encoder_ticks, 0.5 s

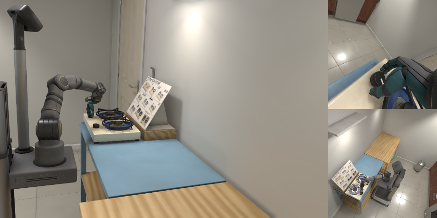R joints -82 42 -47 77 69 64 -83, 316 474 82, 0 0 -100, -22 97 0, 52, tips 13 7 105, 17 72 105, 4 72 105. Torso joints 487. Base. Camera 44 -1400 605, 37 90 -24, 93 -37 7
1111,2521,1515,2929,2830,2780,1107,52,13,7,105,17,72,105,4,72,105,487,0,0,2048

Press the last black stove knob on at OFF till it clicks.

1111,2521,1515,2929,2831,2780,1107,36,13,15,105,17,63,105,4,63,105,487,0,0,2048
